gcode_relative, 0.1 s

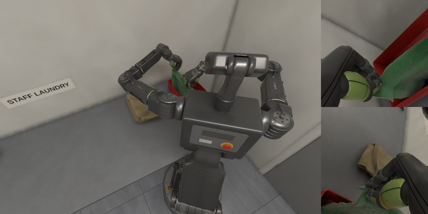R 368 148 257, 12 10 -99, -61 79 1, 0, tips 15 39 125, 22 51 126, 4 51 126, -13 47 122, -27 48 109. L 526 274 258, 13 10 -99, -60 80 0, 0, tips 18 -46 122, 17 -60 127, 3 -51 124, -13 -48 122, -27 -50 109. Base. Camera -408 115 973, 61 19 -77, 25 -97 -4

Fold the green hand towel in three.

T2 G91 G1 X-0.3 Y0.5 Z-0.3
